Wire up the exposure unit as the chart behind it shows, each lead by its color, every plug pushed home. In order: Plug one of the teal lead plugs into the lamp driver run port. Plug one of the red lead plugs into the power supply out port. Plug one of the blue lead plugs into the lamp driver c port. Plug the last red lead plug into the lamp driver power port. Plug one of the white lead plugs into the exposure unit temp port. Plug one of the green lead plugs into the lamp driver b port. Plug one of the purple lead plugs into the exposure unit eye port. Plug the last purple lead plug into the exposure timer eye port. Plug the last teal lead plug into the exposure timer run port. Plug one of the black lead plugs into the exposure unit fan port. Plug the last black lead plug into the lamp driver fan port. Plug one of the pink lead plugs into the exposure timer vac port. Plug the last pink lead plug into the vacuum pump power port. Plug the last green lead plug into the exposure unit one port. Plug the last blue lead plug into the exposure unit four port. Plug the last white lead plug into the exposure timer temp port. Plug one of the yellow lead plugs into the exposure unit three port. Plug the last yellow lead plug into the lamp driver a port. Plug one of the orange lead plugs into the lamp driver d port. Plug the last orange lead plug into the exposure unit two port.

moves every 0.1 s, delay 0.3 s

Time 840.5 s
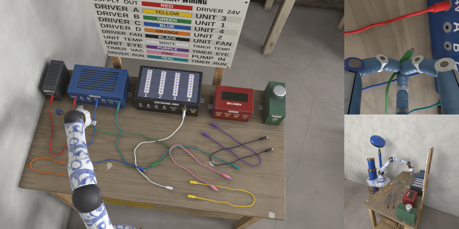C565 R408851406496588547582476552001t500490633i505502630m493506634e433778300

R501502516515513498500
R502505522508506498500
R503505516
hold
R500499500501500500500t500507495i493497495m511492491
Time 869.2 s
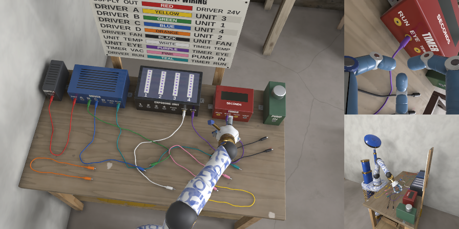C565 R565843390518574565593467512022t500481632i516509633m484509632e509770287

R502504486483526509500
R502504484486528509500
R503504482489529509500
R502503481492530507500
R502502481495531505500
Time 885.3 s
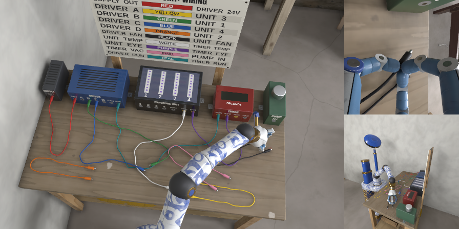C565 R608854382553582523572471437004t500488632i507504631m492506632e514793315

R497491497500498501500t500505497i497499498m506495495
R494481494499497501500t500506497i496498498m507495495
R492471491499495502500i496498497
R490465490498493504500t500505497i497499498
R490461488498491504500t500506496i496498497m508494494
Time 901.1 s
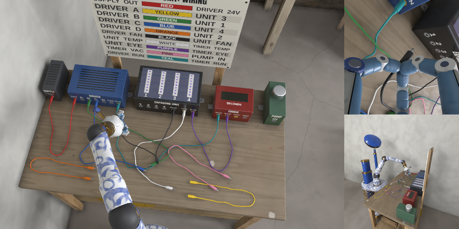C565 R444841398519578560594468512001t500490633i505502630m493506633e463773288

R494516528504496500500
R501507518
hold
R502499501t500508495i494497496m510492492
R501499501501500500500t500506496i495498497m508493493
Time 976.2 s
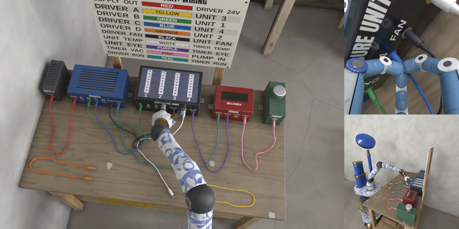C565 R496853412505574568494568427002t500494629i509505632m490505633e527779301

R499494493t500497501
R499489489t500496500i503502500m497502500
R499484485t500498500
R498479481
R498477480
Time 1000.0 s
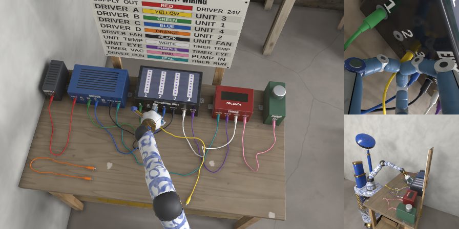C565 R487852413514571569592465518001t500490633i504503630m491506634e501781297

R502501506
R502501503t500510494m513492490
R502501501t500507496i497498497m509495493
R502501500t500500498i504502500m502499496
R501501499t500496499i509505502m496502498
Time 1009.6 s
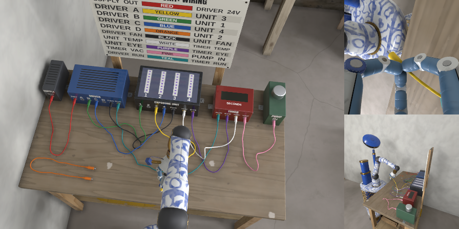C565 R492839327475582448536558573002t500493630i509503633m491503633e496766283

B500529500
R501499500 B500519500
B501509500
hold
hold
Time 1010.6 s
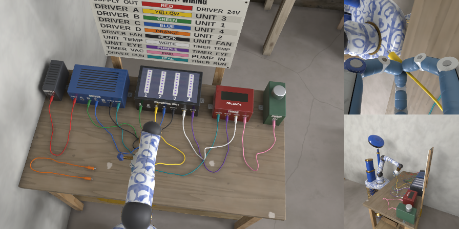C565 R471839331475582448536558573002t500493630i509503633m491503633e478766286

R523485512507486498500
R528481515510480497500
R532479516512477497500
R534479517512475498500
R534478518512474500500
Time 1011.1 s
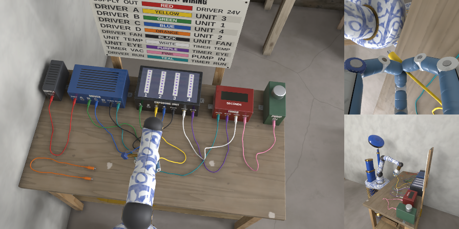C565 R483832337491589455518546587001t500493629i509503633m491503633e478766286

R534478518511474501500
R535478517510474501500
R533479518510475501500
R521479523509475502500
R506481528508474503500
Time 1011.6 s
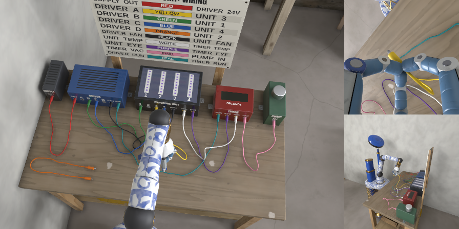C565 R500821346506596472477528593001t500493629i509503633m491503633e481765284

R485488527506474504500
R468496523505475504500
R460500520505475503500
R459502518504475503500
R459505517503475503500
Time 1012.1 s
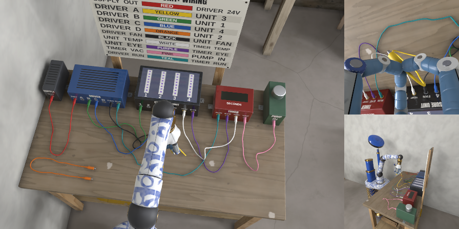C565 R497813361509599490431513571001t500493629i509503633m491503633e481767288

R460507517502475503500
R460508516501475502500
R459509516501475501500
R459510515500475501500
R459510515500475500500
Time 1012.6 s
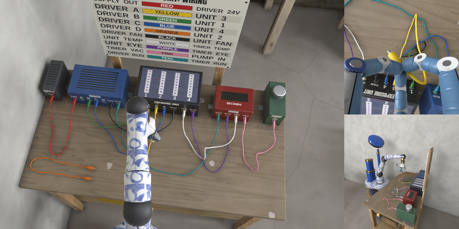C565 R477816370508600497407508535001t500493629i509503633m491503633e477768292

R459510516500475498500
R459510515501475497500
R459510515501475496500
R459510515502476495500
R459511515503475494500
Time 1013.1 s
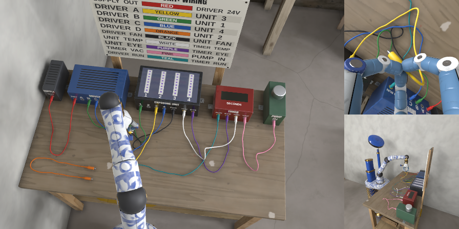C565 R452822380512599502402512482001t500493629i509503633m491503633e471774302

R460511515504475493500
R460513516506475493500
R461516517507475492500
R464519518509475492500
R467521519511475492500
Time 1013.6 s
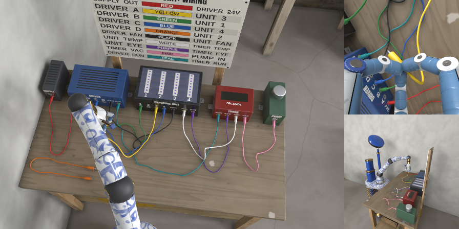C565 R431828388520597513421524444001t500493629i509503633m491503633e459781311

R469522519513475492500
R469524520514475493500
R470525521516474493500
R473525521518475494500
R477523523517478497500
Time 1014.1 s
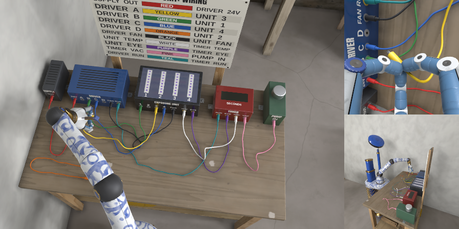C565 R411841401522586546464551422001t500493629i509503633m491503633e451784311

R484521527515481499500
R492517525510488500500
R498511520505494500500
R501504513
hold
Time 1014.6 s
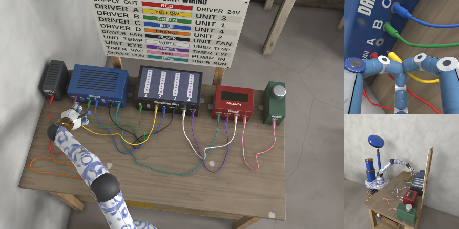C565 R401851414508571570493570429001t500493629i509503633m491503633e448786313

R502499501501500501500
R501500500
hold
R501499500500501500500
R501498504498504500500
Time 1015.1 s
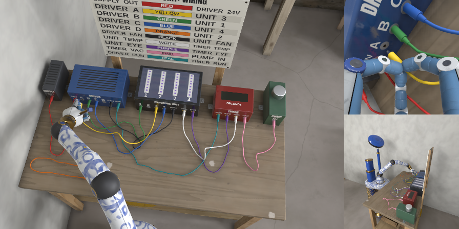C565 R401853418506570571494572430001t500493629i509503633m491503633e449787314

R501497507496506501500
R500501507497504500500
R498503506
R498503505
R500501504
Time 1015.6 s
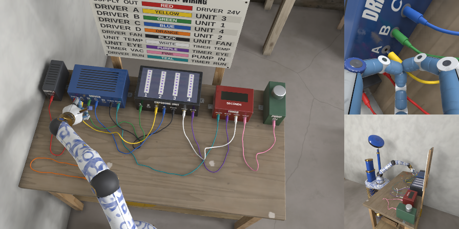C565 R402852420510573568489569428001t500493629i509503633m491503633e447791317

R501500504
R501499505
hold
R502500503
hold
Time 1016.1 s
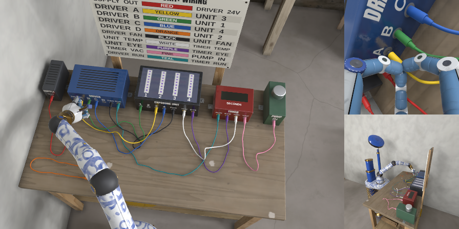C565 R401853421510573568490569428001t500493629i509504633m491504633e446793318

hold
R501500505
R502499508
R502499509
R503500510
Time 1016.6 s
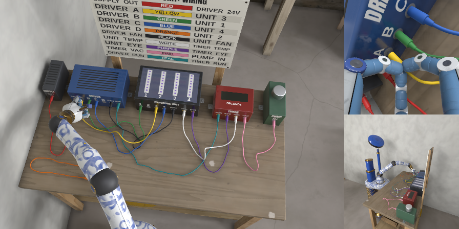C565 R401853422510573568490569428001t500494629i509504633m492504633e446793318

R503501511
R504501512t500503499
hold
hold
R503501505
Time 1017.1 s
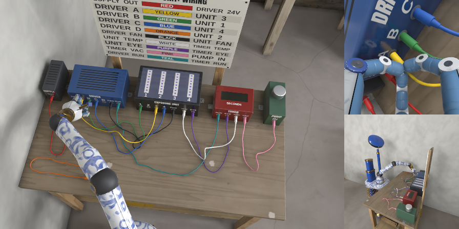C565 R401852424510573568490568428002t500495629i509506632m492506632e446795320

R502501502
R502501500t500499500i492495494m508494494
R502501499t500494502i499499498m501499498
R502501499t500491503i503502500m496502500
R501500498t500491503i504504500m495503500
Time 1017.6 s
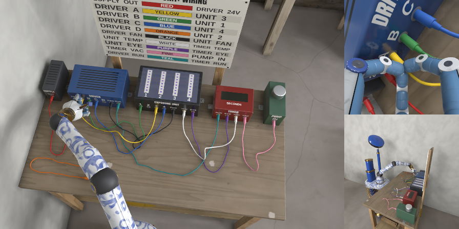C565 R402852423510573568489569428001t500494629i509505633m492505633e446794319

R500497496t500492503i505504501m495504500
R499494493t500497501i505504501m495503500
R498489488t500497500i508505501m493505501
R498484485m494504501
R497478481i502501500m498501501
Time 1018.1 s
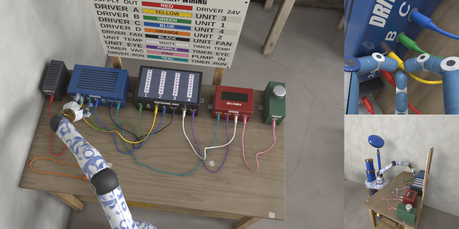C565 R402851422510572568489569428014t500484633i513507632m487507632e446792318

R497477479i499499500m501499500
R499485486
hold
hold
R500500500
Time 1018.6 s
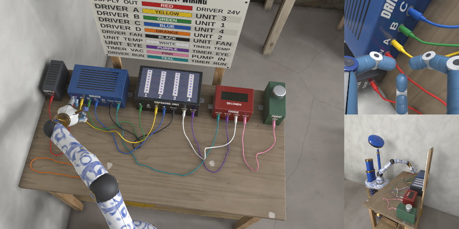C565 R400841412510572568489569429021t500482632i516510632m484509633e448784311

hold
hold
hold
R499500500
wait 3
R501500493495504501500t500497500i503502500m497502500
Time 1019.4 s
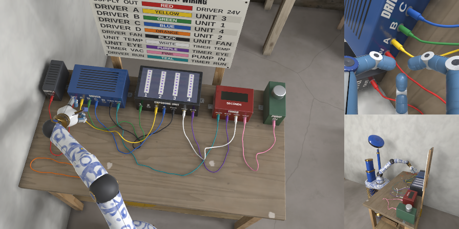C565 R400842412510573568489569428021t500482632i516509632m484509632e448785311

R502501484490509502500
R503503478487515503500t500497500
R504503476484520505500
R504504472483523506500
R505503468484525507500
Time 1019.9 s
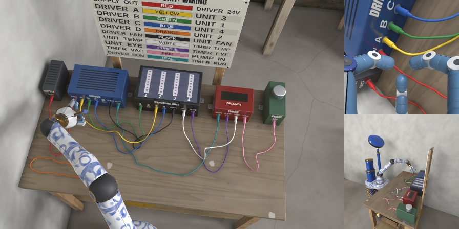C565 R401843405517583554474557422027t500479632i519511632m481511633e446786312

R505502465487528507500
R505502463491529506500e502498499
R506501461494530504500e504492493
R507500460497531502500e502488489
R505501459499532498500e498489487
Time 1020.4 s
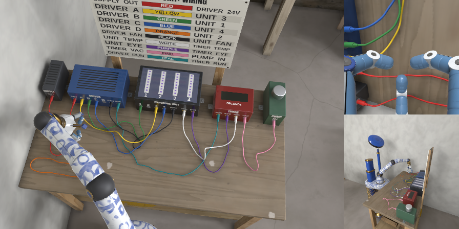C565 R403845387523594526434534433028t500478632i519511632m481511633e445788313

R506502460501531495500
R505505462502530491500
R505509464501529488500
R503515469500527486500
R503518475500524486500
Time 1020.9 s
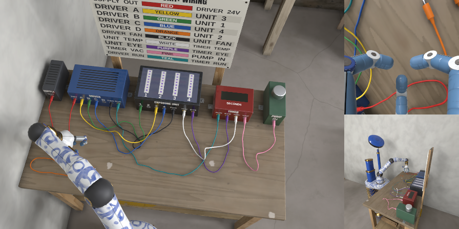C565 R407846365537592509410538480028t500478632i519511632m481511633e443782305

R502522484499517489500
R501523491499510492500
R501514496499505496500
hold
hold
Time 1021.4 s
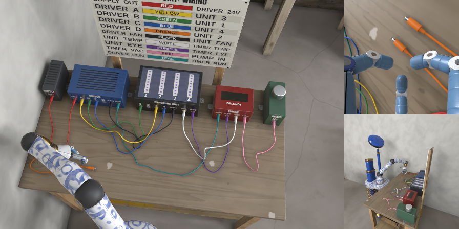C565 R408857353557582491419557513028t500478632i519511632m481511633e434789308

R500500500
R501501500
R506503499
R512506498
R514508498
R512509498
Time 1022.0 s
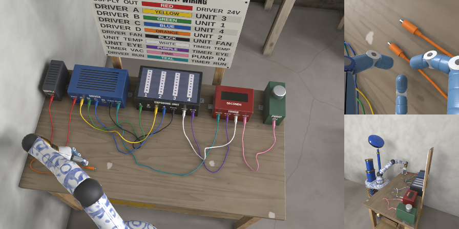C565 R409858353556582490419557513028t500478632i519511632m481511633e435789308

R507510498
R504509499t500504500i498498500m502498500
R502506500t500506500i496497500m504497500
R501503500
R500502500t500504500i496498500m504498500
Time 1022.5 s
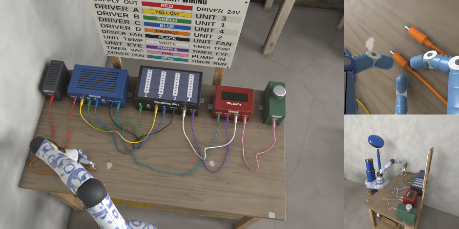C565 R415863352557582490419557514027t500479632i519511632m481511633e438787308

R500502500t500503500i496498500m505499500
Rt500503500i495499500m505499500
R500502500t500504500i495499500m505499500
Rt500504500i495499500m505499500
Rt500499500i496498500m505499500
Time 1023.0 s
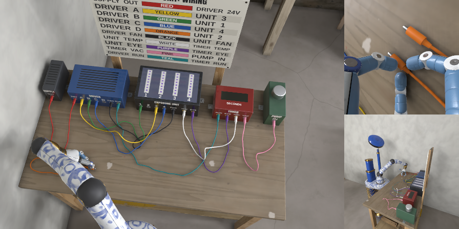C565 R415864352556582491419557514014t500486633i514507632m486507632e438787308

Rt500500499i499500500m501500500
Rt500502498i497498497m503499497
R501499500t500504497i495498496m504499496
R501496500t500504499
R501493500m504498497
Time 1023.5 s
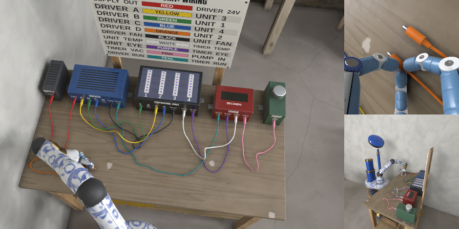C565 R415864352556582491419557514009t500486632i511505633m489505633e437787308

R500490500i495498497m505498497
R500488500t500501499i494498496m506498496
R500487500t500502499m507497496
R500485500i493498496
R500485500i493498495
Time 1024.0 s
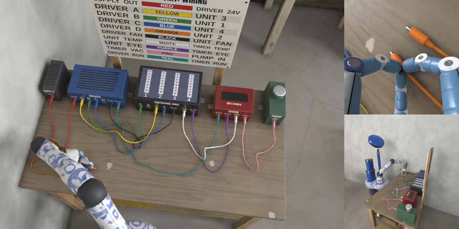C565 R415860352556582490419557513005t500490631i510504632m490505632e438786307

R500491500
R500497500m507498495
Rt500503499i493497496m507497496
hold
R500498501500499500500t500504498i491496495m509496495
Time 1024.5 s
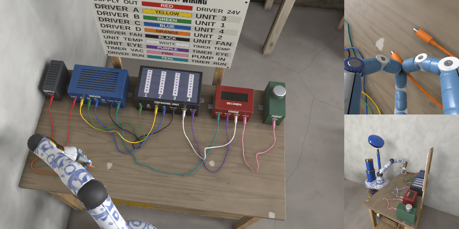C565 R415854352556582490419557514004t500490631i509504632m490504632e439785306

R502491506500494503500t500506496i489495492m511495492
R503483512501488507500
R505477517500481511500i489495492m512495492
R506475522499475514500t500504498
R507477528498472513500
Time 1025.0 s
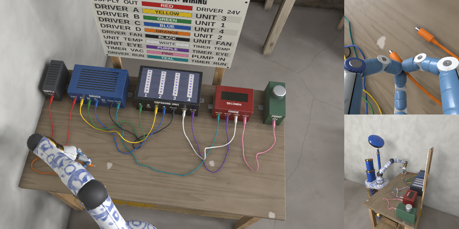C565 R415852354554584494417555508002t500493630i509504632m491503632e441782304

R508481534498470511500t500505498
R508489539498468507500m512495491
R509496541499467504500
R509502542502467500500
R509506541505468496500
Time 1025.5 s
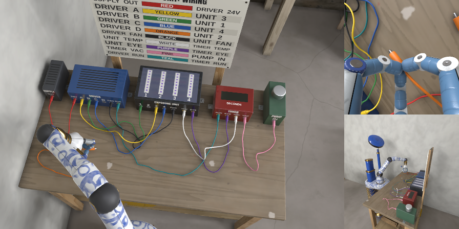C565 R418840370532594513414535462002t500493630i509504633m491503633e453776303

R507509538509469493500
R507512535514471492500i488494491
R507514530519473492500
R507516527521475493500
R506515524523477494500
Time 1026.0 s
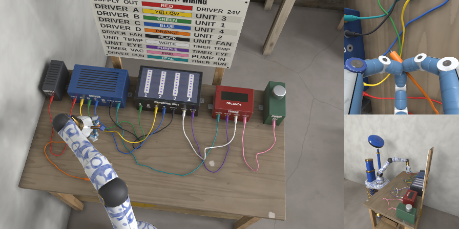C565 R423843393524590537453544423001t500493630i509504633m491503633e458777306

R505515522523480496500
R503514521516486498500
R502513522508493500500
R502508516
R501503505
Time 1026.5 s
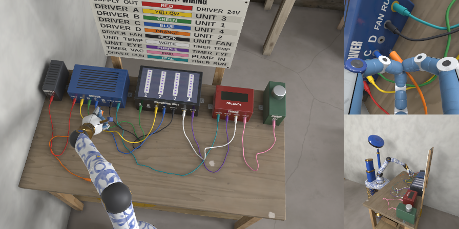C565 R426850410509564576493577437001t500493630i509504633m491503633e460774301

R500500500501500500500
hold
hold
R501499503499501500500
R502498507497502500500
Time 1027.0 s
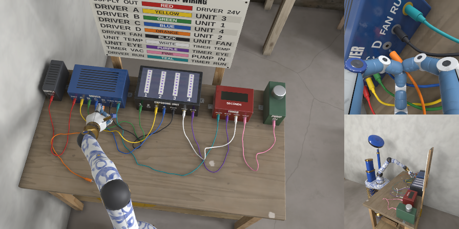C565 R427852414507561579494579439001t500493630i509504633m491503633e459776304

R501500508
R499503506
R498503505
R500501505
R501499504
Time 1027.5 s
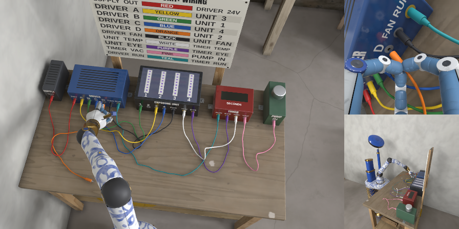C565 R427853417509564577493577437001t500493630i509504633m491503633e459778307

R501499504
R501499504
hold
hold
hold
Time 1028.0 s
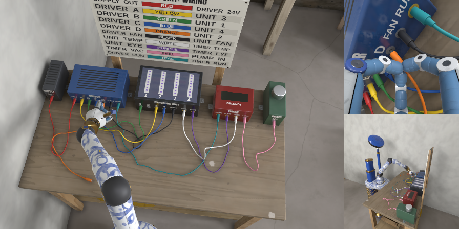C565 R427853418509564577493577437001t500494630i509504633m491504633e459779308

R501500504
R501500505
R502500505
hold
hold
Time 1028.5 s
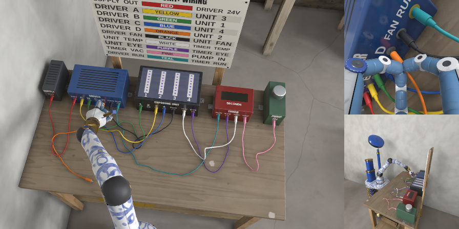C565 R427853418509564577493577437001t500494630i509505633m491504633e459779308

hold
R501500507
R502500510
R503501511
R503501513
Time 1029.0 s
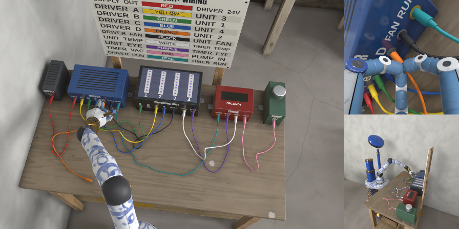C565 R427852419508564577493577437001t500495630i509505633m491505633e459779308

hold
hold
R502501505
R501501502t500503498
R501501500t500500499i492494494m509495494
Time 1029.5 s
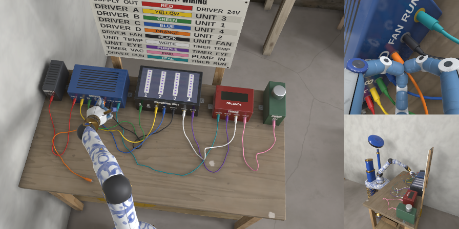C565 R427852421509564576493577436002t500495629i509506632m491506633e459780310

R501501500t500495502i499499498m501499498
R501500499t500491503i504502500m496503500
R500500498t500491503i505503500
R500498495i506503501m496504500
R499495492i505503501
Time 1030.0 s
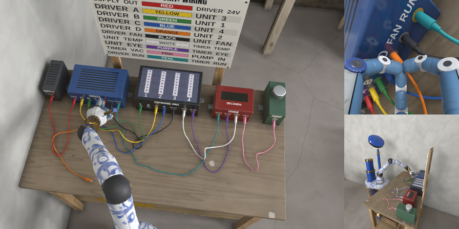C565 R427852420509564577493577437004t500491631i509505632m490505632e459779309

R499490487t500497500i507504501m493505501
R498485484t500497500i506504501
R498480480i502501500m498501500
R498478479
R499486486i498499500
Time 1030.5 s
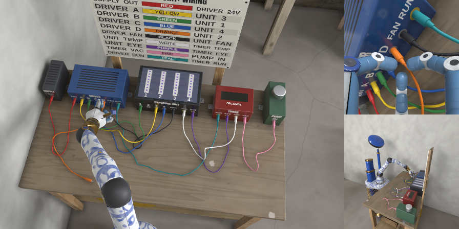C565 R427848415509563577493577437021t500483633i517510633m484510633e460775304

R499496495
hold
hold
R498499493495504501500t500497500i503501500m498501500
R496499485489509502500m497501500
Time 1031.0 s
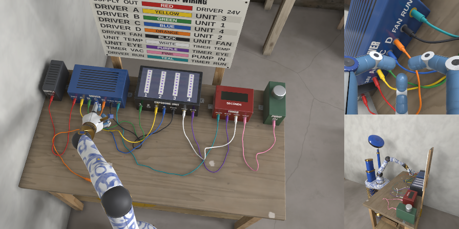C565 R426842409509563577493577437021t500482633i516509633m484510633e461772298

R494500481484514503500
R493501478480519505500i501501500
R491501474479522507500
R490500470480524508500
R491500468482527508500
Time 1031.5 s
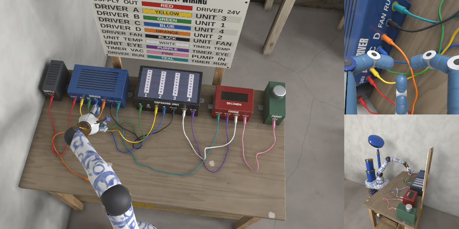C565 R424843400518579558475561425027t500479633i519510633m481510633e460774301

R491500466485528509500
R490500464490530508500
R490500462493532506500
R489500460496532503500
R489500460499533500500
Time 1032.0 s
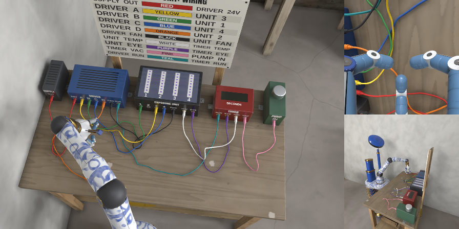C565 R418843381522595523430532436027t500479633i519511633m481510633e455777304

R489501460500533496500
R489504461500532492500
R489508463500531489500
R490512465500530487500
R491516470498528485500
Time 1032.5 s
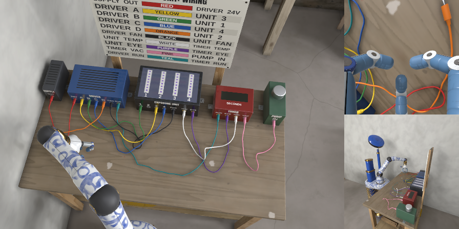C565 R412844359532594505406533487027t500479633i519511633m481510633e449776299

R492520475497526485500
R495524483497519488500
R498524490498511493500
R499515496498506497500
R500505499499502499500
